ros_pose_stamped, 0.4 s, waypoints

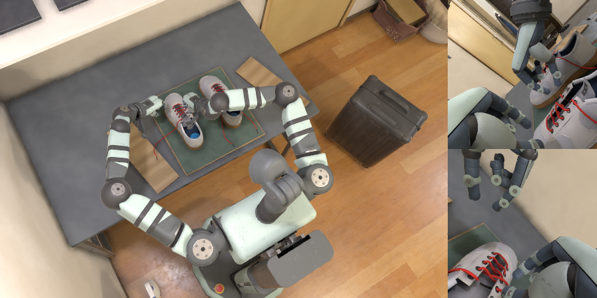R 573 -13 896, 11 10 -99, 99 6 11, 5, tips 13 27 104, 13 52 105, 5 37 62, -8 34 55. L 603 85 926, 5 -29 -96, -27 92 -30, 8, tips 12 -24 105, 13 -54 105, 6 -36 62, -8 -34 56. Base. Camera -30 280 2260, 27 -23 -94, -51 -86 6
right_pose: {position: {x: 0.5734, y: -0.0130, z: 0.8963}, orientation: {x: 0.683, y: 0.726, z: 0.075, w: 0.004}}
right_gripper: {position: 0.0052}
right_thumb: {thumb_x: 0.0133, thumb_y: 0.0265, thumb_z: 0.1042}
right_index: {index_x: 0.0131, index_y: 0.0516, index_z: 0.1054}
right_middle: {middle_x: 0.0053, middle_y: 0.0370, middle_z: 0.0621}
right_ring: {ring_x: -0.0083, ring_y: 0.0339, ring_z: 0.0552}
left_pose: {position: {x: 0.6028, y: 0.0852, z: 0.9257}, orientation: {x: -0.139, y: 0.979, z: -0.150, w: 0.006}}
left_gripper: {position: 0.0083}
left_thumb: {thumb_x: 0.0124, thumb_y: -0.0244, thumb_z: 0.1048}
left_index: {index_x: 0.0130, index_y: -0.0542, index_z: 0.1054}
left_middle: {middle_x: 0.0056, middle_y: -0.0363, middle_z: 0.0624}
left_ring: {ring_x: -0.0083, ring_y: -0.0339, ring_z: 0.0559}
base: {forward: 0.0000, left: 0.0000, turn_left: 0.000}

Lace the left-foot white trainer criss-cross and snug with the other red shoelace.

right_pose: {position: {x: 0.5685, y: 0.0062, z: 0.8963}, orientation: {x: 0.701, y: 0.709, z: -0.017, w: 0.071}}
right_gripper: {position: 0.0056}
right_thumb: {thumb_x: 0.0131, thumb_y: 0.0265, thumb_z: 0.1041}
right_index: {index_x: 0.0130, index_y: 0.0519, index_z: 0.1054}
right_middle: {middle_x: 0.0053, middle_y: 0.0369, middle_z: 0.0621}
right_ring: {ring_x: -0.0083, ring_y: 0.0335, ring_z: 0.0550}
left_pose: {position: {x: 0.6023, y: 0.0850, z: 0.9260}, orientation: {x: -0.139, y: 0.979, z: -0.150, w: 0.006}}
left_gripper: {position: 0.0072}
left_thumb: {thumb_x: 0.0122, thumb_y: -0.0245, thumb_z: 0.1048}
left_index: {index_x: 0.0125, index_y: -0.0542, index_z: 0.1057}
left_middle: {middle_x: 0.0057, middle_y: -0.0363, middle_z: 0.0614}
left_ring: {ring_x: -0.0083, ring_y: -0.0335, ring_z: 0.0551}
base: {forward: 0.0003, left: -0.0006, turn_left: -0.001}
